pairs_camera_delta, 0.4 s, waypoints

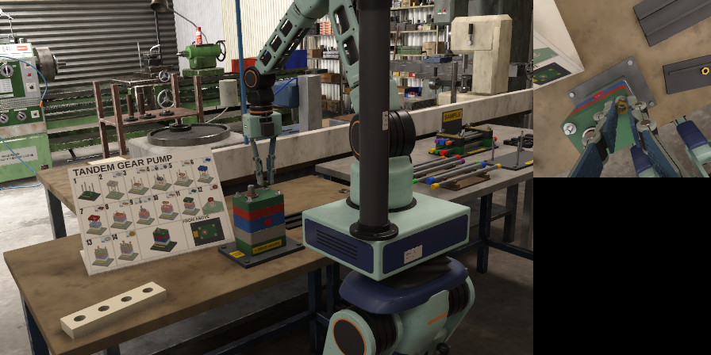R -4 -1 1484, 5 96 28, 93 -15 33, 16. Base. Camera 608, -5 -96 -27

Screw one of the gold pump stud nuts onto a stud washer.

position x=+0 y=+6 z=+3 grip=-4 | base forward=+0 left=+0 turn_left=+0.0
